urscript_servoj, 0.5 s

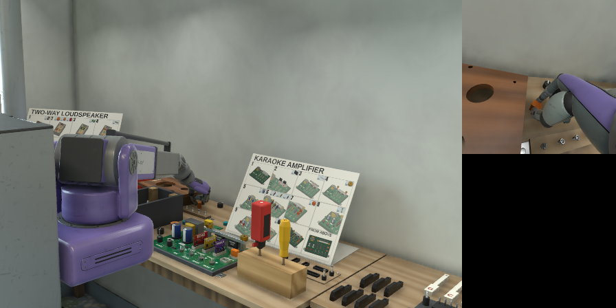R joints -36 77 311 -35 -49 89, 814 468 26, 17 29 -94, 87 -50 0, 0, tips 16 40 122, 15 67 123, 6 36 86, -9 31 77, -18 32 69. Torso joints 690. Base. Camera -558 -982 646, 72 67 -21, 69 -73 3
servoj([-0.6246, 1.3421, 0.311, -0.6155, -0.8574, 1.5561])
rq_move(255)
set_thumb([0.016, 0.040, 0.122])
set_index([0.015, 0.067, 0.123])
set_middle([0.006, 0.036, 0.086])
set_ring([-0.009, 0.031, 0.077])
set_little([-0.018, 0.032, 0.069])
set_torso([0.690])
set_base([0.000, 0.000, 0.0000])

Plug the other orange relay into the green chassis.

servoj([-0.6246, 1.3430, 0.311, -0.6147, -0.8581, 1.5552])
set_thumb([0.017, 0.054, 0.116])
set_index([0.017, 0.055, 0.121])
set_middle([0.006, 0.035, 0.083])
set_ring([-0.009, 0.030, 0.073])
set_little([-0.016, 0.031, 0.065])
